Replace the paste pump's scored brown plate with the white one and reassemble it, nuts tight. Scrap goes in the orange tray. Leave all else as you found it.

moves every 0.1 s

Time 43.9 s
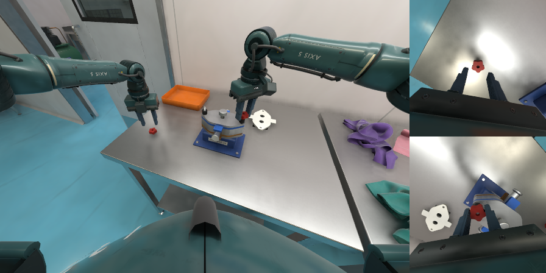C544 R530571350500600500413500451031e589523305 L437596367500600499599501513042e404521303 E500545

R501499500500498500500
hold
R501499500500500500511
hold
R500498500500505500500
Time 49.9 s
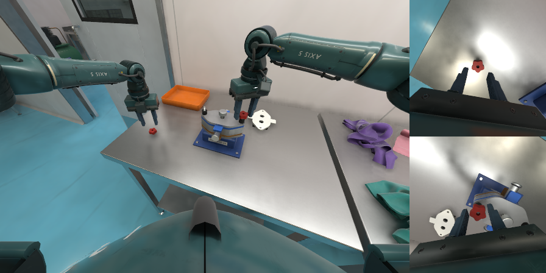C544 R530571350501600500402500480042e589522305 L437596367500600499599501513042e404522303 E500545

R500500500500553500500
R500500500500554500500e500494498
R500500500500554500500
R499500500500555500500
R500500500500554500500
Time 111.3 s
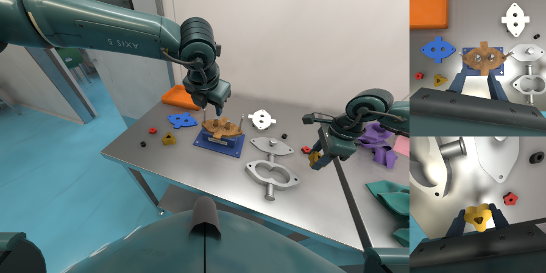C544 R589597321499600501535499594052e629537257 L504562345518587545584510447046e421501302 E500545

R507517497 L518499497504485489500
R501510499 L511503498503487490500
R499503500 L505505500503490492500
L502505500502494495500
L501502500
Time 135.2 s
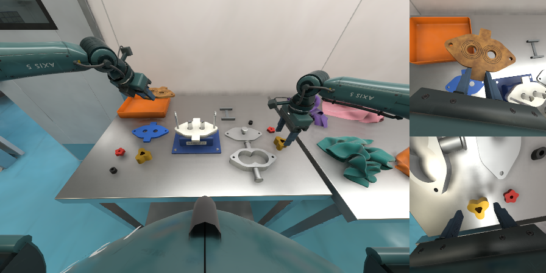C544 R573597349500600501497499600069e614532287 L440570378517582555596500471029e386516288 E500545

R500528500 L473520534501491500500
R500518499 L471521536502491500500
R500508500 L471521536502491500500
L470520535502491500500
L471520535503491499500
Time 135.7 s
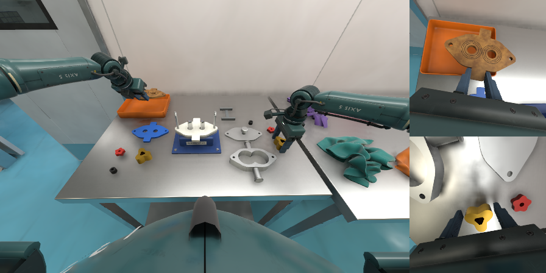C544 R573606349500600501497499600069e614535288 L424582397508581558599500487029e392524296 E500545

L472521535503491499500
L475520532503491500500
L480519526503492500500
L488515516503494500500
L494511507502495500500
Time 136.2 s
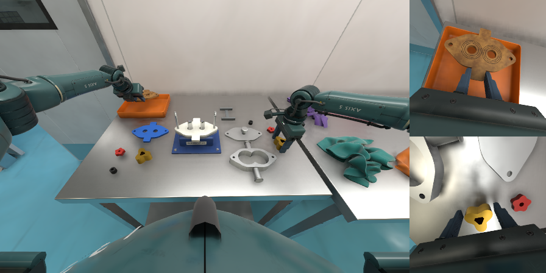C544 R573606349500600501497499600069e614535288 L412593411499579562600500502029e402535304 E500545

L498505502
hold
L500500500
R500500500500500500460
R500500500500500500460
R500500500500500500460
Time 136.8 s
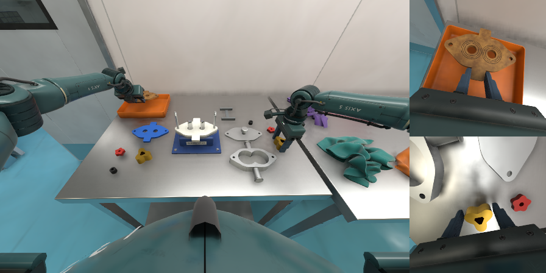C544 R573606349500600501497499600059e614535288 L411594412498578562600500504029e403536305 E500545

R500500500500500500460
R500500499500500500460
R500500499500500500490
R500499500500500500490
R500493500500500500490
R500485500
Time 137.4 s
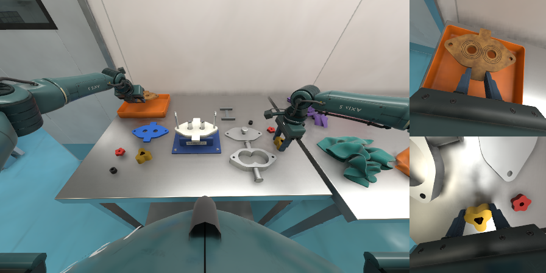C544 R573606349500600501497499600052e614535287 L412594412498578562600500504029e403536305 E500545

R500478500
R500476500
R500483500
hold
hold
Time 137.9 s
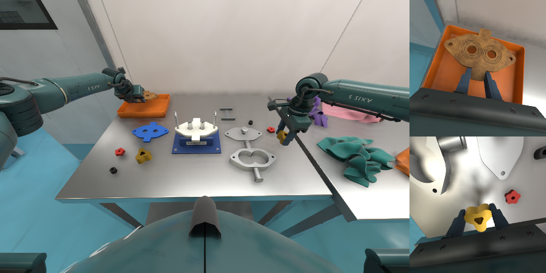C544 R573597349500600501497499600052e614532286 L411594412498578562600500504029e403536305 E500545

hold
hold
hold
R500499501
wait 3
L504505496501501500500
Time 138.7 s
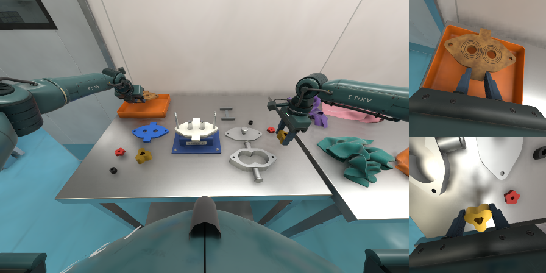C544 R573597349500600501497499600052e614533287 L411594412498578562600500504029e403536305 E500545

L507512493501502500500
L505523494500502500500
L502530498500502500500
L501525500
L500514500500500500517
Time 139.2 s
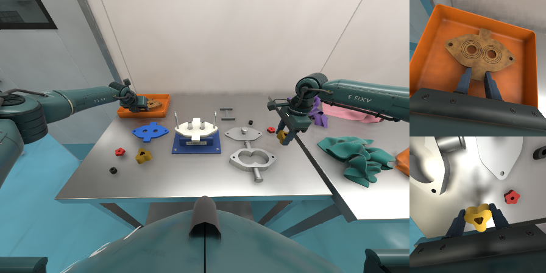C544 R573597349500600501497499600052e614532287 L414606410500578563600500501029e402541304 E500545

L500504500
hold
hold
hold
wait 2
R493492501 L499495500e500494500
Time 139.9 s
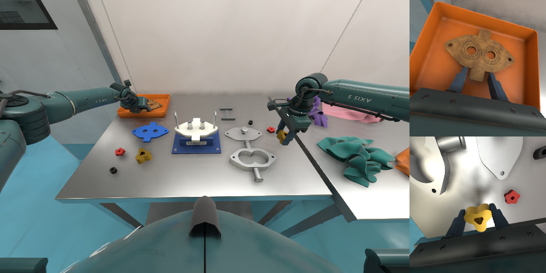C544 R573597349500600501497499600052e614533287 L414607410499578562600500501046e403541305 E500545

R485484501 L499490499
R472478502 L500482499
R462476503500501500500e482486517 L500477499500501500500
R456473504e477484520 L501475498499503502500
R454472503e475485520 L502478495497505504522
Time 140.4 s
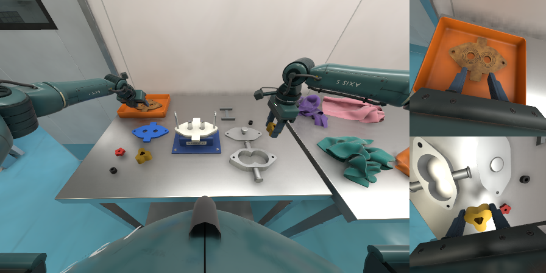C544 R558586351500600501498499600052e607527294 L414597410500578562600501499046e401535304 E500545

R453472503e473487520 L503485488495509507500
R454473504e471486519 L505492481493513509500
R454473504e468485518 L506497473492515510500
R455473504e467486516 L509499468492515509500
R454473503e465485514 L510500465493515509500
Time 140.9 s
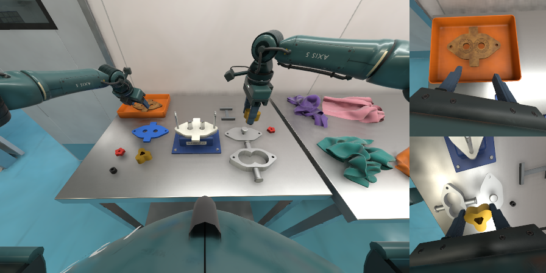C544 R533572352501600501498499600052e590519304 L417593398500585552596515476068e396528300 E500545

R454475503 L510501464493515509500
R452481504 L510501464492515508500
R450490504 L509501464492515507500
R448496504500500501500 L510501464492516507500
R450498503 L510500464492516507500e491490489
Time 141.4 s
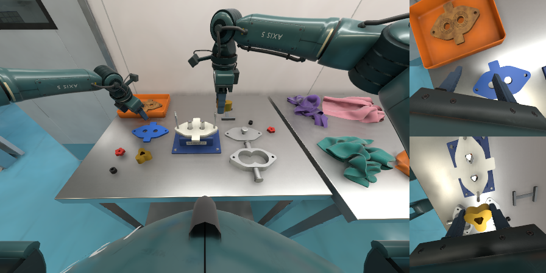C544 R507564354500600501498499600052e567515310 L423593379500591540582523447068e388523293 E500545

R457499503 L511500463492517506500
R468499502 L510500464492517506500
R481500501500501500500 L510501464491517505500
R492499501 L511500464491517505500
R498499501 L510500464492517505500
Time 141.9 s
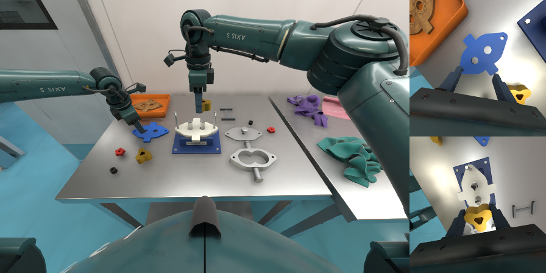C544 R492564355500600501499499600052e553516312 L428593359500596526558521421068e384520287 E500545

L510500463492517504500
L510500464492517503500e495495492
L510500465492517503500e496494493
L510501466492517502500
L508502469492517502500
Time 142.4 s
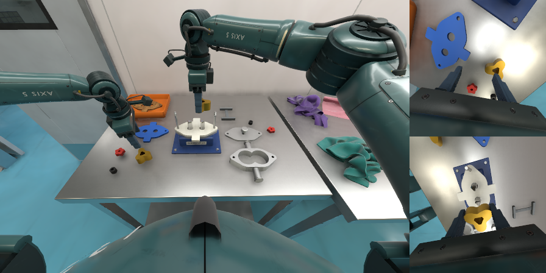C544 R491564355500600501499499600052e552516312 L433593342500599514531513406068e381519283 E500545

L506504476492517502500
L505506483493517501500
L503508490494514500500
L501507495495509500500
L500504499498504500500
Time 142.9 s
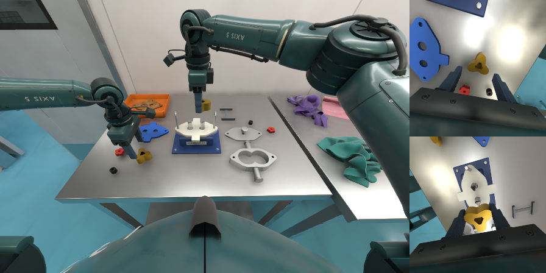C544 R491564355500600501499499600052e552516312 L436596332501600501502501400068e381520284 E500545

hold
L500500499500500500500
hold
hold
hold
L501500501
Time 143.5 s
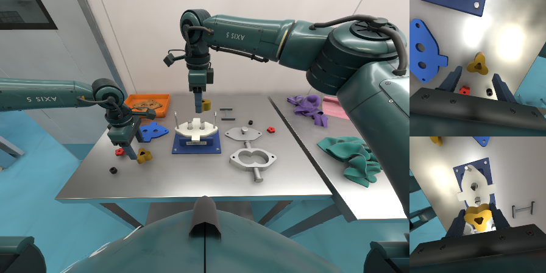C544 R491564355500600501499499600052e552516312 L436597332501600500501500400068e381520284 E500545

hold
hold
hold
R500510499 L498507499
R499522498 L497516499
R499528498 L498522499
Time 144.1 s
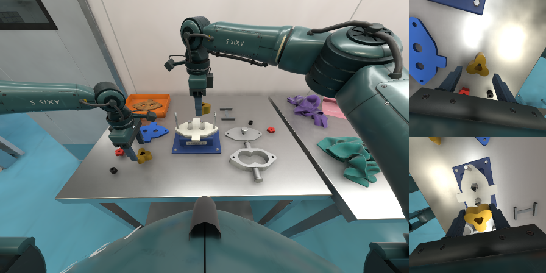C544 R491569355500600501499499600052e553518313 L436600332501600500501500400068e381522285 E500545

R500524499500499499500 L499523500e503505505
R500518499 L500518500
R500511499 L500511500
R500509500
R500509500 L500501500
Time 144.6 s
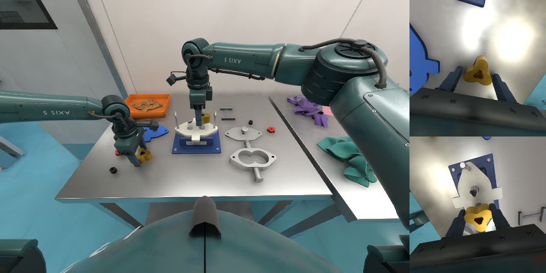C544 R491578355501600501498499600052e554523313 L435608331501600500501500400068e382524286 E500545

R499506499500500500500
hold
hold
L500500499500501500460
L500500500500501500460
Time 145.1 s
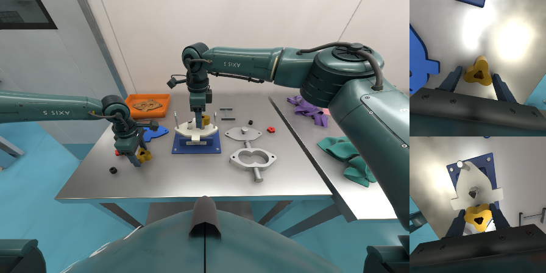C544 R491580355501600501498499600052e554524314 L435608331501600500500500400068e382524286 E500545

L500500500500500500460
hold
hold
hold
L500499499500500500460
L500499500500500500460
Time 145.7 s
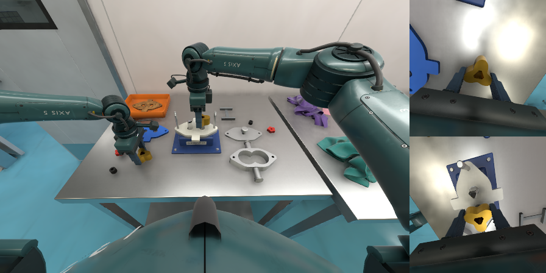C544 R491580355501600501498499600052e554524314 L435608331501600500501500400052e382524286 E500545

L500498500500500500490
L500492500500500500490
L500484500500500500490
L500478499
L500476499
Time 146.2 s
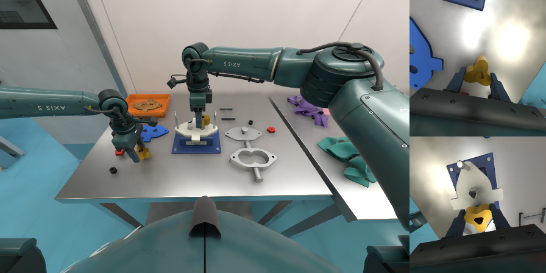C544 R491580355501600501498499600052e554524314 L435603331501600500500500400052e382522285 E500545

L500484499
L500494500
hold
hold
R499507499
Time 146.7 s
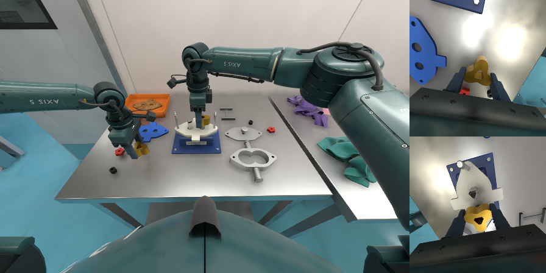C544 R491580355501600501498499600052e554524314 L435599331501600500501500400052e381521284 E500545

R499514498500501501500
R500514498
R500510498499500501516
hold
R499500498
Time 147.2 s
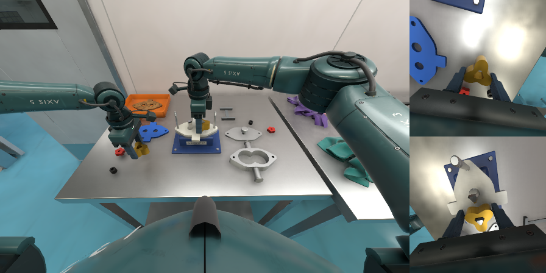C544 R491586355500600501498499600065e555527314 L435599332501600500501500400052e381521284 E500545

hold
hold
hold
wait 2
R500491500
R501480500
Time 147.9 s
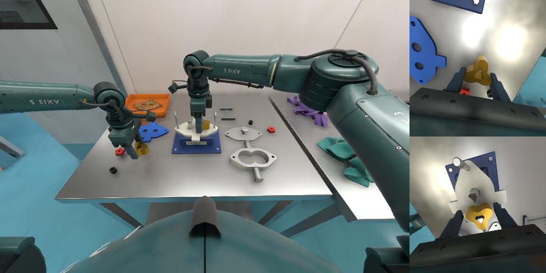C544 R491583354500600500498500600068e554526314 L435599331501600500501500400052e381521284 E500545

R501466501501503500500
R502458500500505500540 L501497500
R506462497500506500540 L503490501
R513473493500507500537e513481495 L507480503
R527486486500507500500 L515469507
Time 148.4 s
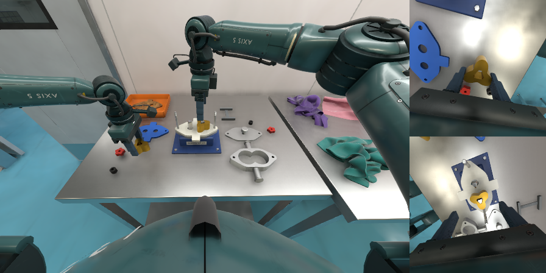C544 R495566352500600501509499600096e557517312 L438594332501600500501500400052e382519285 E500545

R539495480500507500500 L521460510
R546500476500507500500 L524455512
R547503475500507500500 L525454512e522477510
R544512476500507500500 L527457513
R541523478499507500500 L531462515
